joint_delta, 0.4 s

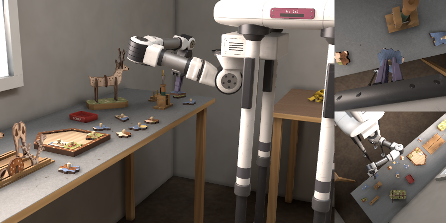R joints -23 106 81 124 83 90 -102, 567 -260 968, 18 -1 -98, -2 -100 1, 10. Torso joints 606. Base. Camera -262 1587 1385, 42 -87 -25, -90 -43 1

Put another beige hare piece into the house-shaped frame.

R303457440587493510696490 B500500500
